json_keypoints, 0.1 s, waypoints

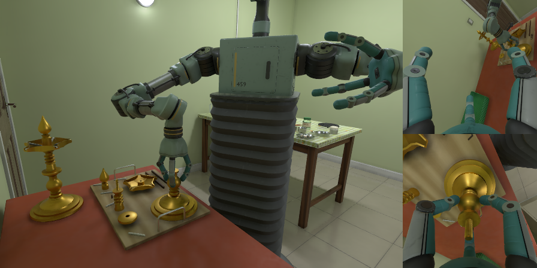R 370 -185 117, 0 -1 -100, 9 100 -1, 43, tips 0 -30 146, 25 15 146, -25 13 146. L 410 225 453, 25 -96 -10, -88 -18 -43, 142, tips 0 82 147, 71 -41 147, -71 -41 147. Base. Camera 974 185 459, -88 -40 -25, -41 91 1
{"right": {"points": [370.2, -183.8, 236.9, 366.9, -215.9, 117.2, 372.9, -153.4, 116.7], "thumb": [0.0, -30.4, 145.9], "index": [25.1, 14.7, 145.8], "middle": [-25.4, 13.3, 145.7]}, "left": {"points": [380.1, 340.3, 465.0, 338.4, 210.0, 417.4, 481.6, 239.5, 487.6], "thumb": [0.0, 82.0, 146.6], "index": [71.1, -41.0, 146.5], "middle": [-71.1, -41.0, 146.5]}, "base": [0.0, 0.0, 0.000]}

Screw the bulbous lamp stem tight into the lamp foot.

{"right": {"points": [370.6, -184.8, 235.9, 391.3, -216.0, 115.9, 348.9, -154.0, 115.9], "thumb": [0.0, -36.4, 146.0], "index": [32.1, 18.3, 145.9], "middle": [-30.3, 17.3, 145.8]}, "left": {"points": [380.8, 340.0, 465.0, 339.1, 209.7, 417.4, 482.2, 239.2, 487.6]}, "base": [-0.2, -0.2, 0.000]}
